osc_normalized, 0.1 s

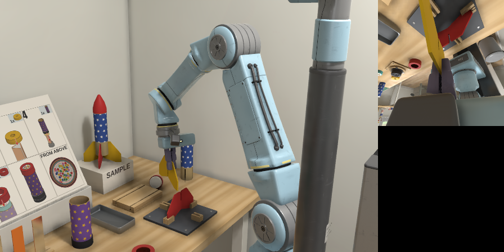R 459 -115 161, -20 12 -97, -46 -89 -1, 2. Camera -258 825 660, 54 -78 -30, -82 -57 1

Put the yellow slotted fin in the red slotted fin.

[-0.057, -0.007, 0.000, -0.012, 0.006, 0.118, 1.00]
